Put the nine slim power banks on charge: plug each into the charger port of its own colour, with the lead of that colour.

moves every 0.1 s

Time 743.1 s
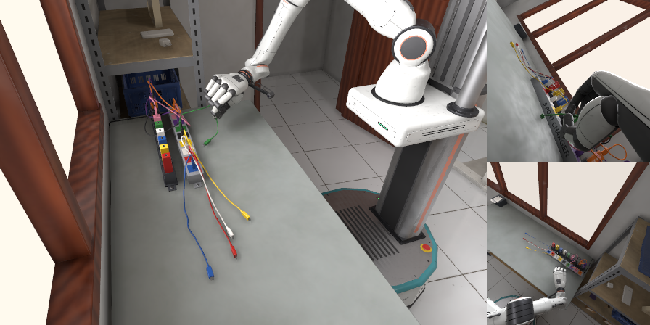C537 R475644504439567457484437424000t525556654i527572656m509561601r486557590l470556581e564533538

R517478485m500500495r500500496l501501496
R515482486m500500495r500500496
R509490492m500500496r500501496l500501497
R503497497m500500496r500501496l500501497
Rm500500496r500501496l500501497
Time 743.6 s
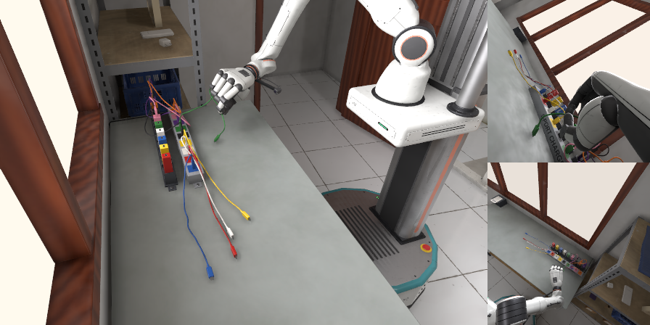C537 R480638499439567457484437424000t525556654i527572656m509562594r486558584l470558576e569525534

Rm500500496r500501496l500501497
Rm500501497l500501497
R502497499m500501497r499502498
R504493497m500502498r499502498
R506489495
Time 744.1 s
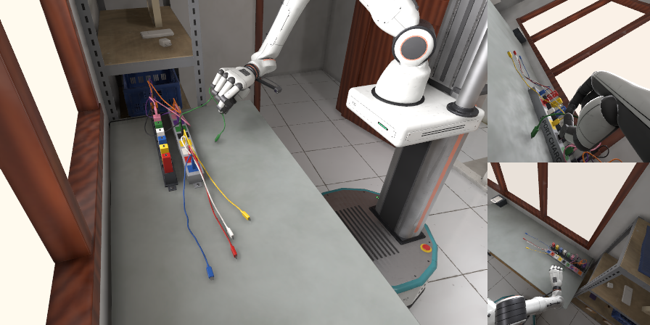C537 R480636498439566457484436425000t525556654i527572656m510563589r486560580l469559573e569524534

R509489491r500502499
R510492489
R511495488
R511497490
R507498494
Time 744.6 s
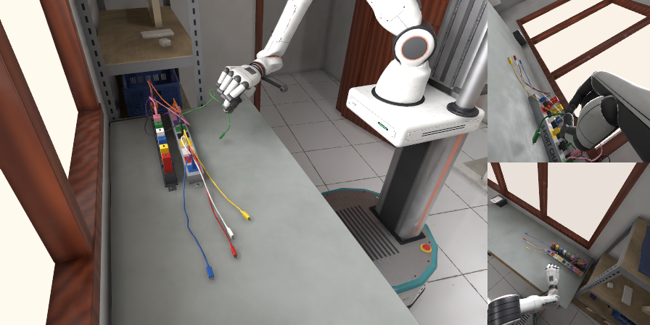C537 R485633493439567457484437424000t525556654i527572656m510564589r486561580l469559573e573519531

hold
R500499500500499500500
hold
R501499500
hold
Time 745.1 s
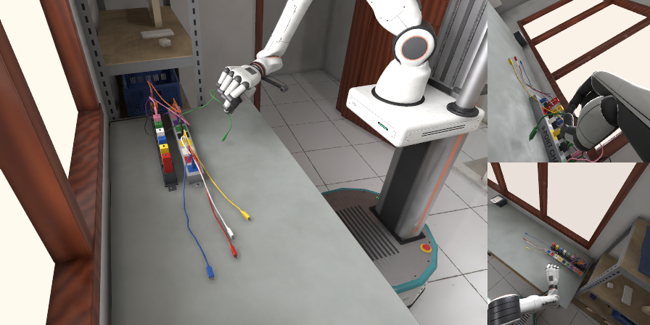C537 R485633492439567457484437424000t525556654i527572656m510564589r486561580l469559573e573519531

hold
R503499498
R504499496
R504499495
R504499495
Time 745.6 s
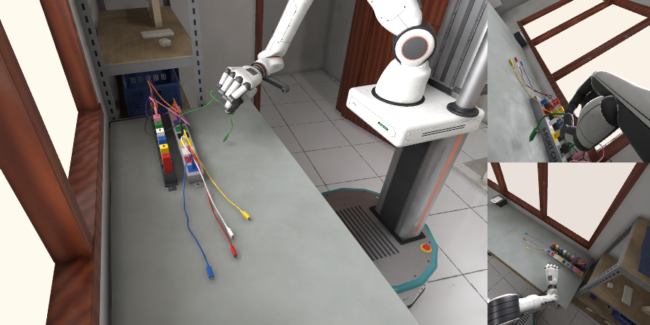C537 R486633491439567457484437424000t525556654i527572656m510564589r486561580l469559573e573519530

R505499495
R505499495
R505499496
R504500496
R504500496
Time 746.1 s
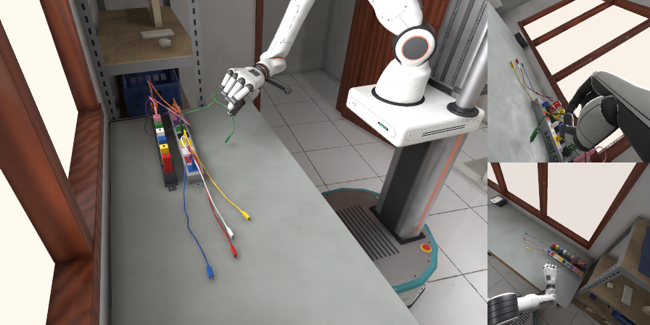C537 R488633489439566457484437424000t525556654i527572656m510564589r486561580l469559573e573518529

R505499495
R505499495
R504499495
R504499495
R505499496
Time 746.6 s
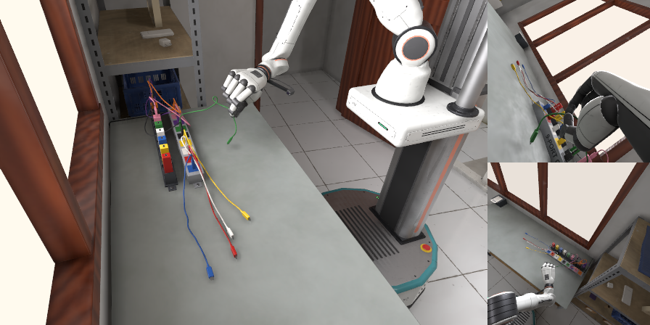C537 R490633486439567457484437424000t525556654i527572656m510564589r486561580l469559573e574517528

R505499496
R504499496
R504499495
R504499495
R504499496
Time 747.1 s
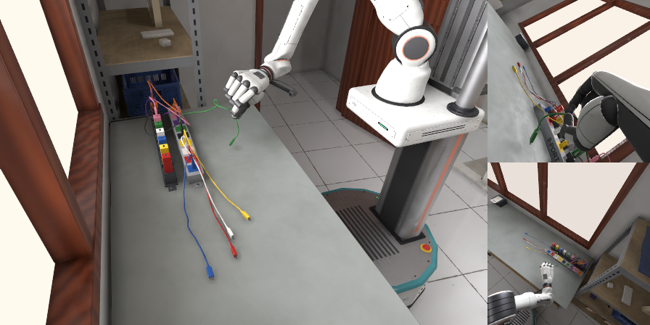C537 R492633483439567457484437424000t525556654i527572656m510564589r486561580l469559573e574516526

R505500496
R505500495
R505499495
R504499495
R504499496
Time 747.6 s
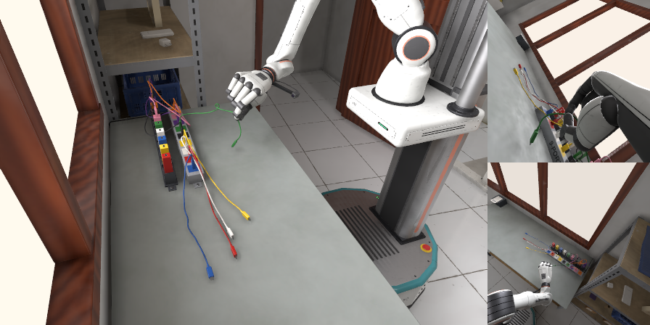C537 R494634481439567457484437424000t525556654i527572656m510564589r486561580l469559573e575516525

R504499496
R505499496
R505499495
R504499495
R504499496
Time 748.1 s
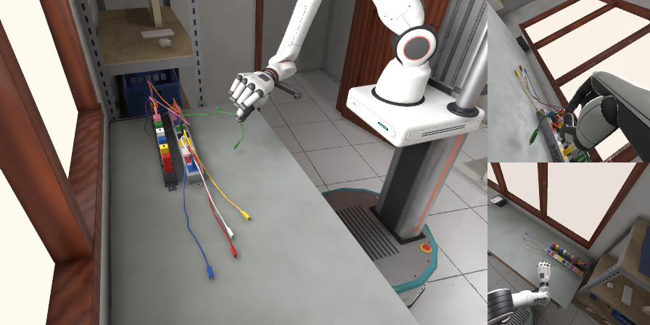C537 R496634478439567457484437424000t525556654i527572656m510564589r486561580l469559573e575515524

R504499496
hold
hold
hold
hold
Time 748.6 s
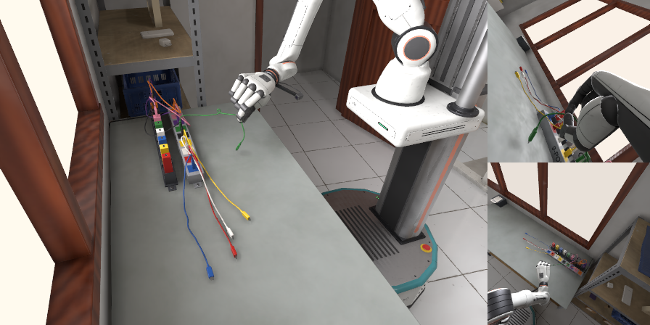C537 R497633477439567457484437424000t525556654i527572656m510564589r486561580l469559573e575514523

hold
hold
hold
R502499502501501499500
R503499505502502496500
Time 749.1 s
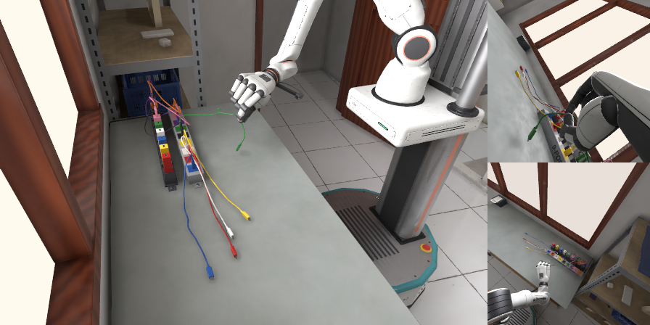C537 R497634478440568458483437424000t525556654i527572656m510564589r486561580l469559573e576514523

R504498509503504492500
R505498513505506488500
R506498515506507486500
R507497515506507486500
R506497515506507486500
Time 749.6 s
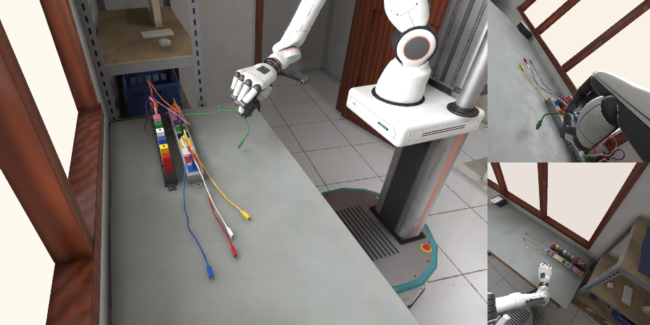C537 R500634486453583471461451422000t525556654i527572656m510564589r486561580l469559572e586506521

R505498516507507486500
R504498515507506485500
R504498515507506485500
R503498515507507486500
R502498515507508487500
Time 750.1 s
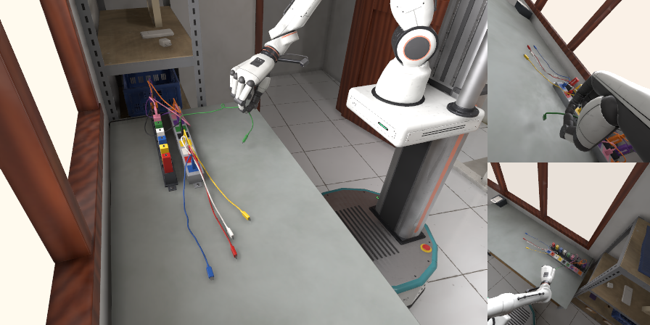C537 R503635495475596486441473424000t525556654i527572656m510564589r486561580l469559572e596500518

R501498515507508486500
R501498515506507487500
R501498515506507488500
R502499513506506489500
R501499509505505492500
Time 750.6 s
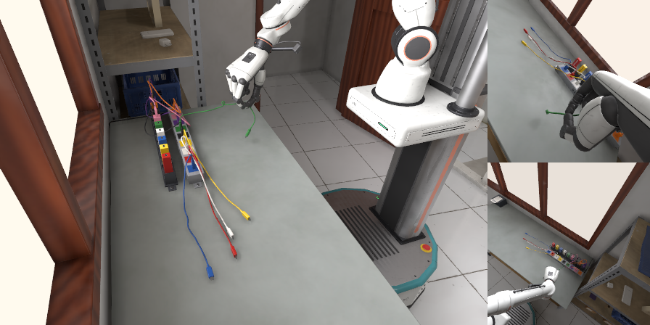C537 R504635504497600498428496431000t525556654i527572656m510564589r486561580l469559572e599499516

R501499505503503495500
R501499502
hold
R501499500501500500500
hold
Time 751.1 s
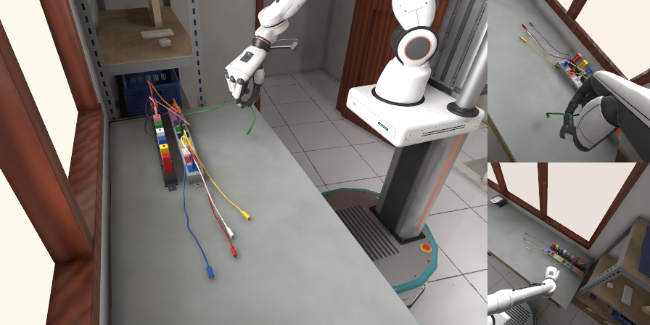C537 R505634505500600500426500432000t525556654i527572656m510564589r486561580l469559572e599499516

hold
hold
hold
hold
hold
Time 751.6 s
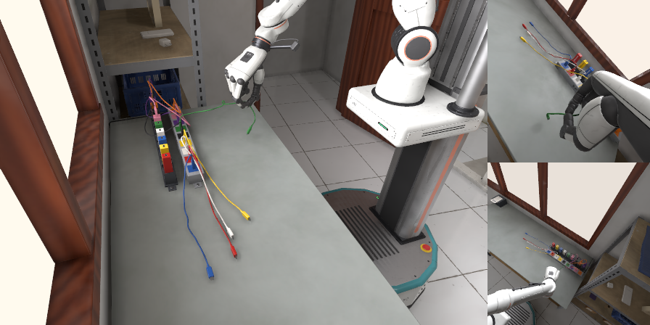C537 R505634505500600500426500432000t525556654i527572656m510564589r486561580l469559572e599499516

hold
R500501501499500500500
R499503503499500499500
R497507508498500498500
R495509511497500497500
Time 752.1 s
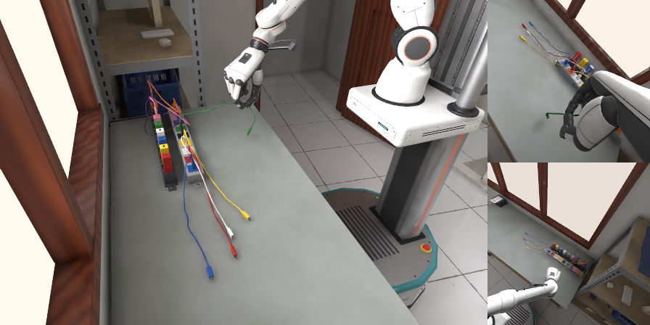C537 R504637507502600498426500432000t525556654i527572656m510564589r486561580l469559573e596500517

R494509513496500497500
R493508515496500498500
R492506515496500498500
R492505516497500497500
R492506516497500497500
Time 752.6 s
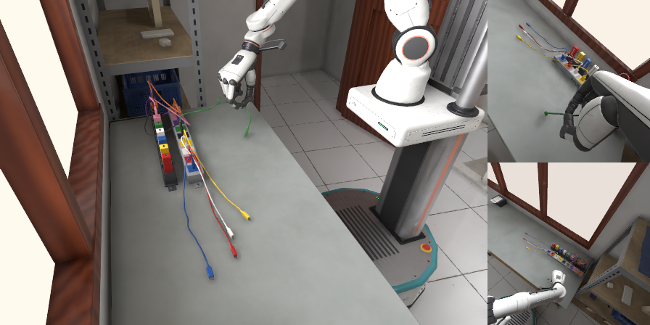C537 R500641514507599491427499432000t525556654i527572656m510564589r486561580l469559572e587506523

R493506515496501497500
R493507514496501497500
R492508514496500497500
R492510513496500497500
R493510513496500497500
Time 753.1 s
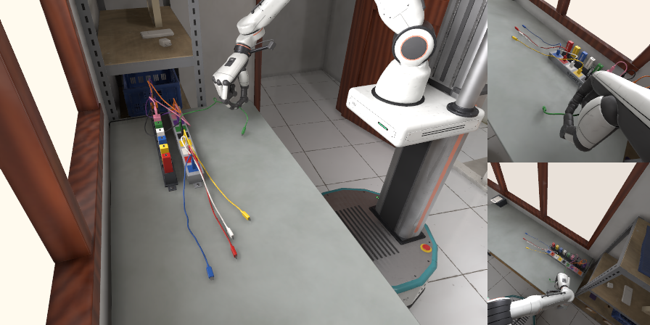C537 R495646522514598483426499432000t525556654i527572656m510564589r486561580l469559573e579514530

R493510513497500497500
R494509512497500497500
R496506508497500498500
R498503504
R499501501
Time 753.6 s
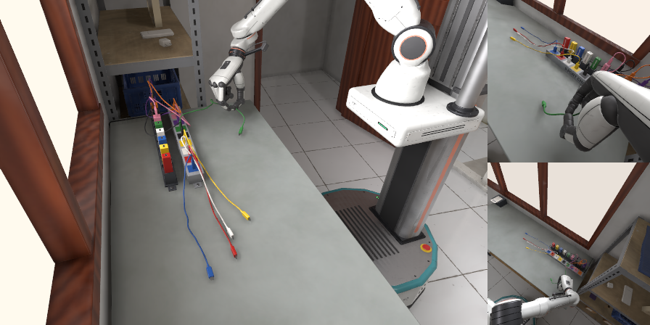C537 R493650526518596478426498432000t525556654i527572656m510564589r486561580l469559572e573521535

hold
hold
R501498500500500500500
hold
hold
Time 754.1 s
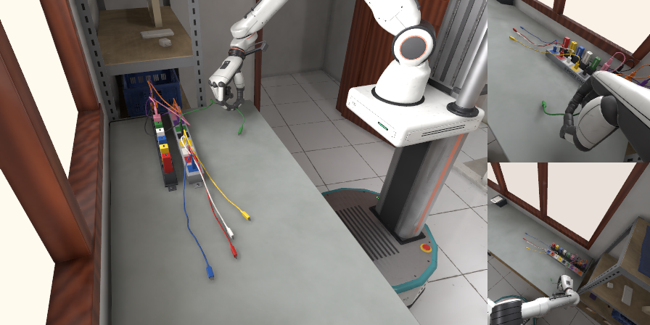C537 R492650526518596478426498432000t525556654i527572656m510564589r486561580l469559572e573521535

hold
hold
R501501500499500499500
R500504502499500498500
R498509505497500497500
R496513507496500496500
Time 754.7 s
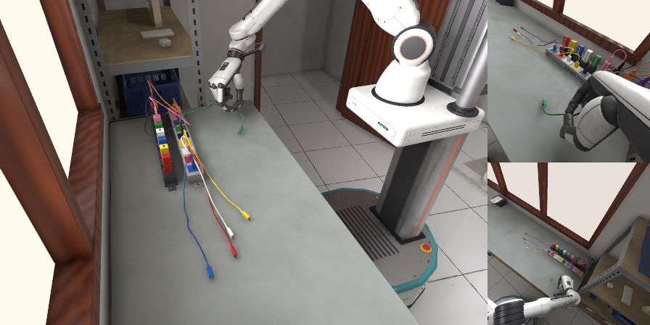C537 R492652527521595476426499432000t525556654i527572656m510564589r486561580l469559572e570524537

R495515508496501496500
R496515508496501496500
R497514507496500496500
R497514506496500497500
R497513505497500497500
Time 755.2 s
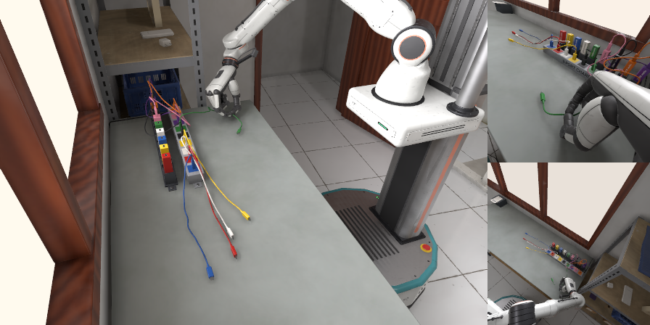C537 R490660531528591469426500433000t525556654i527572656m510564589r486561580l469559572e564537542

R498512504498500497500
R500508502498500498500
R501504501
hold
hold
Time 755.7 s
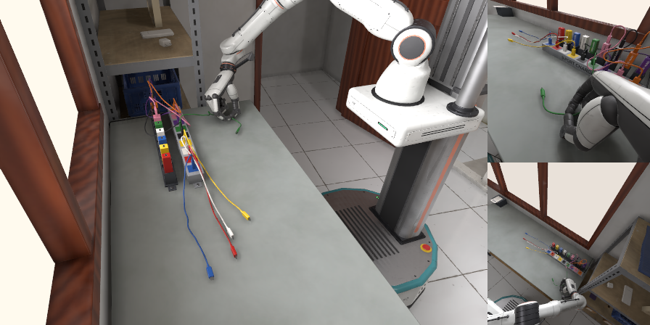C537 R489664532531589466426500433000t525556654i527572656m510564589r486561580l469559572e561543545

R501499500
hold
hold
hold
Rt501509495i502491494
Rt500503497i500499497m500500503r500499502l501498503
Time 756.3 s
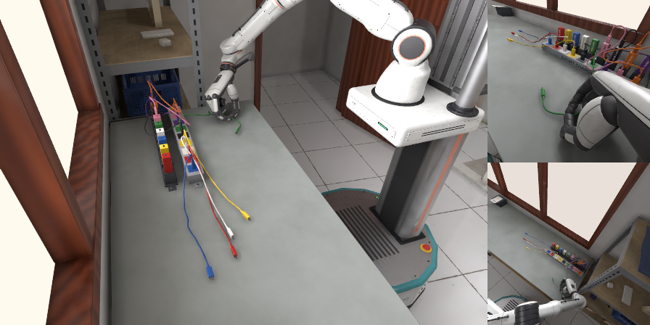C537 R489664532531589466426500433000t525556654i527572656m510564589r486561580l469559573e561543545

Rt500494500i499510500m499498511r500498506l501498504
Rt499489502i498515501m499499509r500497507l500498507
Rt499489501i498513501m500499507l500498505
Rt500494500m500500504r500500503l500499503
Rt500499500i500501500r500500503l501500502
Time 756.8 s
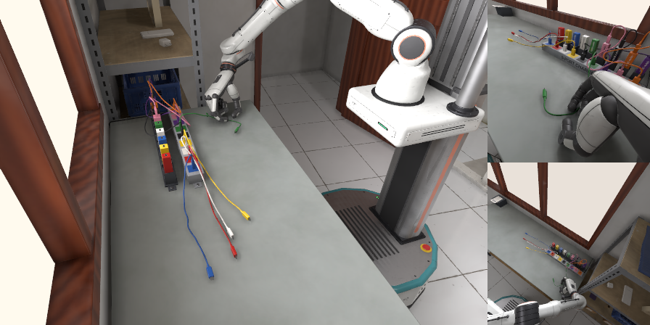C537 R489664532531589466426500433009t524545654i525588657m509562601r486558588l469556580e561543545

Rm500500503r500500503l501500502
R501498499m500500503r500500503l501500502
R501495499m500500503r500500503l500500503
R501492500
R501489500r500499502l501500502
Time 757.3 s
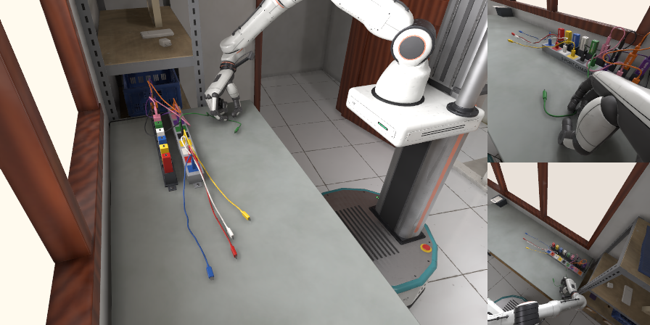C537 R489662532531589466426500433008t524546655i525588657m509562605r486558592l469556584e562542544

R501490500
R501494499
hold
hold
hold
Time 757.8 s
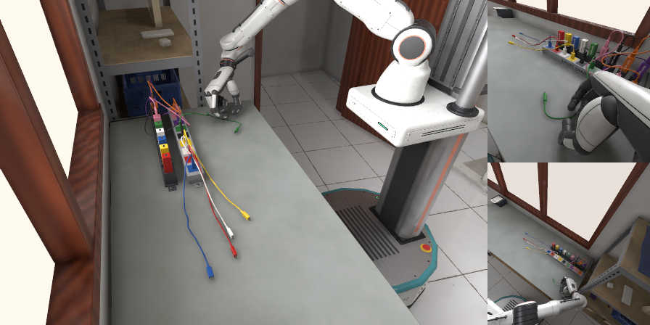C537 R489660532531589466426500433008t524546655i525588657m509562605r486557594l470556585e562540544

R503496500500502500500
R504493499500504500500
R507487498500509500500
R510484496500514500500
R511485495500517500500
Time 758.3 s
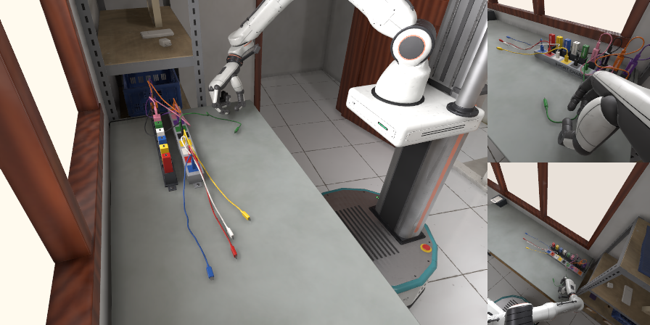C537 R492655531525589461416500446008t524546655i525588657m509562605r486557594l470556585e567532543

R510491494499517500500
R508496493500517500500
R507499493500517500500
R506500492500517501500
R506501492500517501500
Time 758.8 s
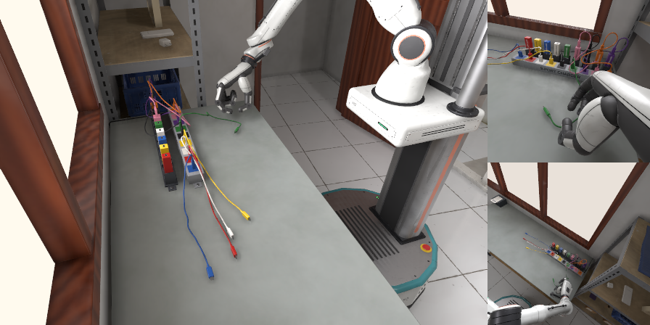C537 R494654527511588454403499476008t524546655i525588657m509562605r486557594l470556585e575520539

R507501492500517500500
R507501492500517500500
R506501492500517500500
R506501492500517500500
R507501492500517500500
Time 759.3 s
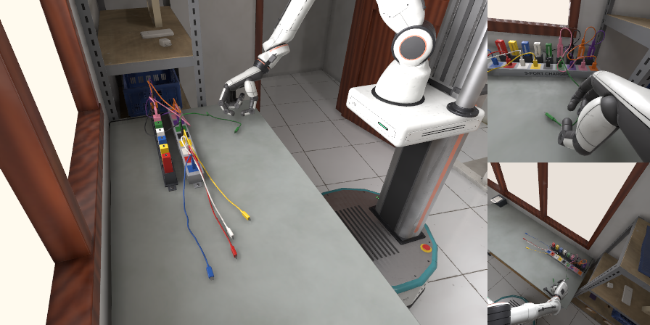C537 R496655523495588453400500509008t524546655i525588657m509562605r486557594l470556585e581513533

R507502491500517499500
R506502492500516499500
R505501493500514500500
R504500495500510500500
R502500497500506500500
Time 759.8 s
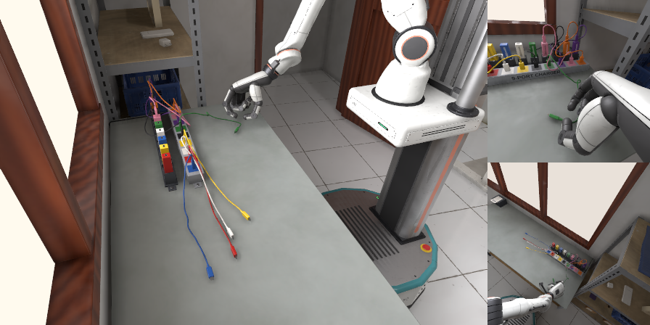C537 R498656520484588455406500534008t524546655i525588657m509562605r486557594l470556585e584509526

R501500498500503500500
hold
hold
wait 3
R500500501
hold
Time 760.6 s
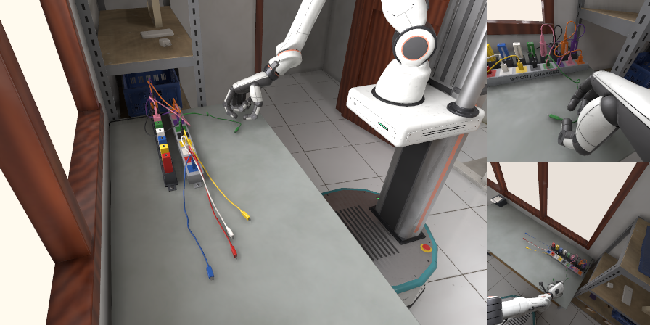C537 R498656519484588456406501535008t524546655i525588657m509562605r486557594l470556585e584509526

hold
hold
R499501493500501500500
R496505486
R494510481500501500500
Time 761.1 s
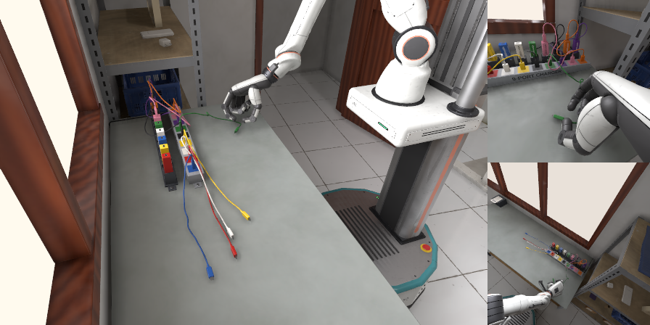C537 R497657517484588456407501536008t524546655i525588657m509562605r486557594l470556585e582509524

R494513481500502500500
R497512488501502501500
R499509496
R501504500
R501501500500501500500
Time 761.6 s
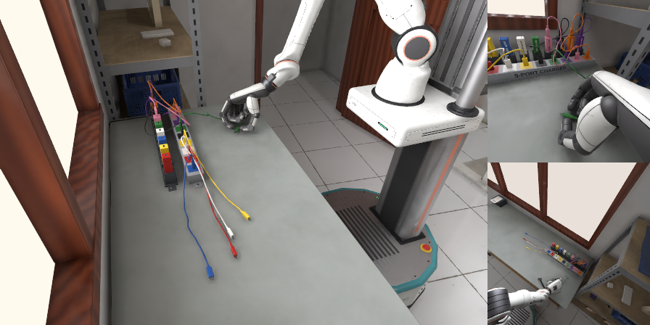C537 R495663511482588457408500538008t524546655i525588657m509562605r486557594l470556585e577513522

hold
hold
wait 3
R500500500
hold
R501501500
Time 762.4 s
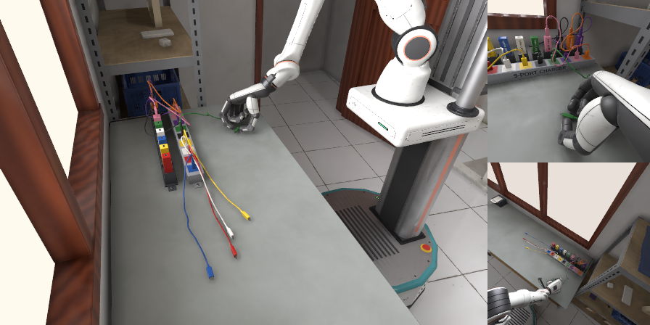C537 R495663511482588457408500539008t524546655i525588657m509562605r486557594l470556585e577513522

R501501501
R501502501
R501502500
R501502500
R501502500
R501499500
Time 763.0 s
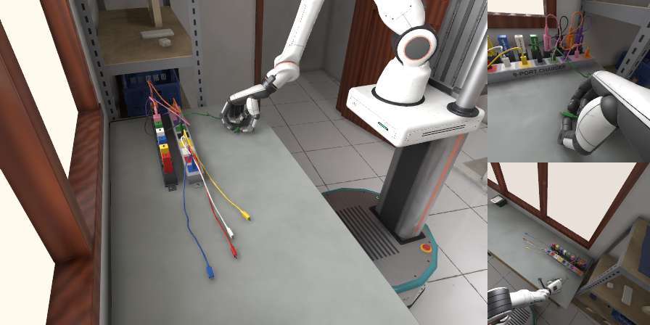C537 R495664512482588457408500539007t525546655i525588657m509562605r486557594l470556585e576514522

hold
hold
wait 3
Rt500502500i500498500
Rt500505500i500495500
Ri500495500
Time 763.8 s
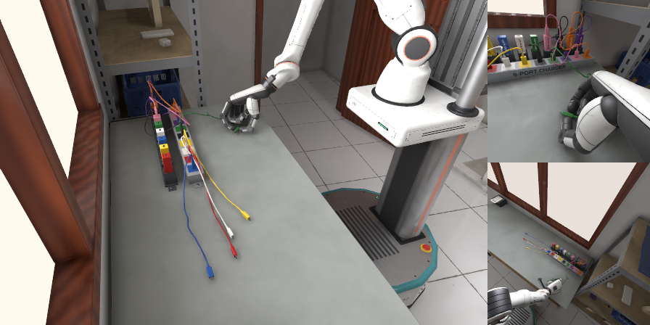C537 R495664512482588457408500539003t524549655i525585657m509562605r486557594l470556585e576514522

Rt500504500i501495500
Ri501495500
Rt500503500i501495500
Rt500503500i500495500
Rt500500499i500499499
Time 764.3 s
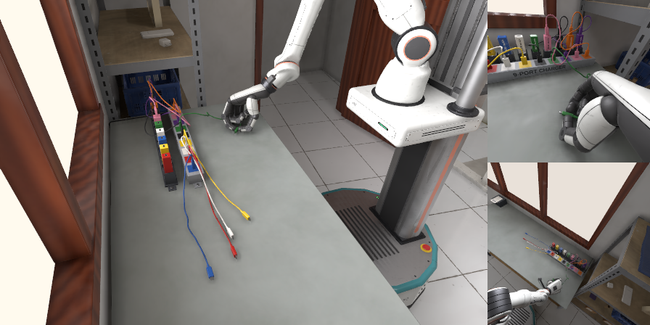C537 R495664512482588457408500539000t525552655i526579658m509562605r486557594l470556585e576514522

Rt500502498i500497497m500500498r500500498l500500498
Rt501504497i501495496m500499495r500500496l500500496
Rt500503499i500497498r500500496l501500496
R500497500t500501500i500498499m500500495r500500496l501501496
R500493500m500500495r500500496l501501496
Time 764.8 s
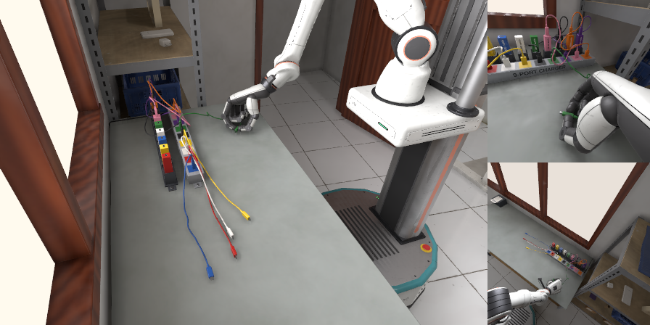C537 R495664512482588457408500539000t525553654i526579656m509561599r486557588l470557579e576513522

R501490500r499501496l500501497
R501487500m500501498
R501484500
R501481500
R501486500
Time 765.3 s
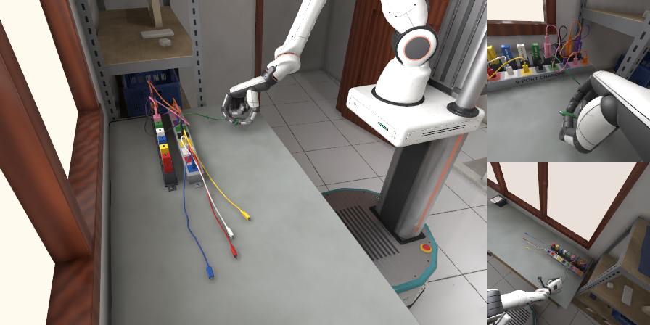C537 R495657512482588457408500539000t525553654i526579656m509562596r486558585l470557577e582509521

Rr500501500
Rr500501499
hold
Rr500501500
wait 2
R499496498503499501500t500502500i501497499
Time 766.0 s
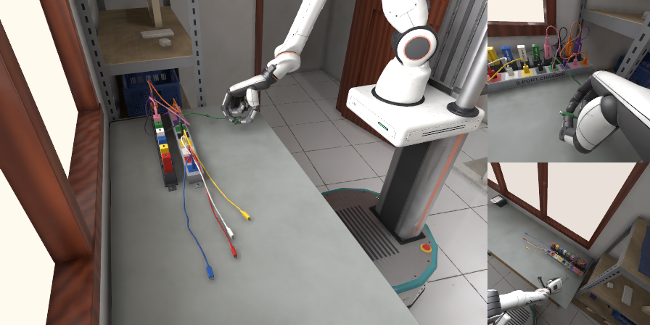C537 R495656512482588457408500539000t525553654i526579656m509562595r486559585l470557577e583508520

R498492495506499501500t500505498i501494497m500500499r500500499l500500499
R495486492509499501500t501508497i502492496m500501497r500501497l500501498
R494482490512498501500m500501496l500501497
R493480489513496501500t501508497i502490495m500501496r499501497l500501497
R493481489512496501500t501510496i502488494r499501497
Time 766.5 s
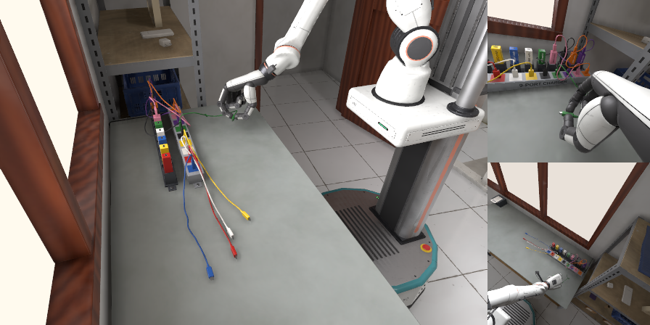C537 R492649509482594472407492535000t525554653i527578656m509563591r486560582l469558574e589503514

R492481490511496502500t501512495i502487492l500501498
R493482490511495502500t501508497i501491495m500501498r500502498
R493482490510495502500t501506497i501492495
R494483490510495502500i501492495r500501499
R494483491510496502500
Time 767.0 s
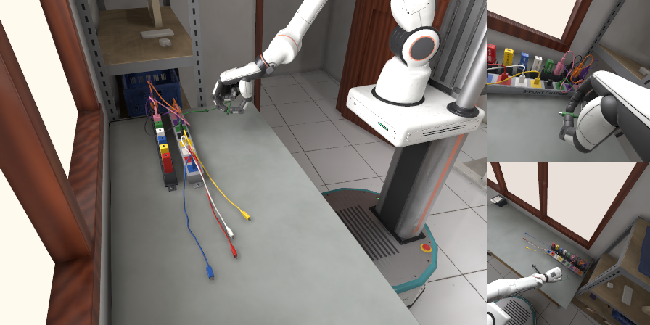C537 R488639504480597490405483524000t525554653i527578657m509565589r486562579l468559572e595500508

R494484491510496502500t501506498
R492484491510496502500
R490484491510496502500
R488485490510496501500
R486486489511495501500
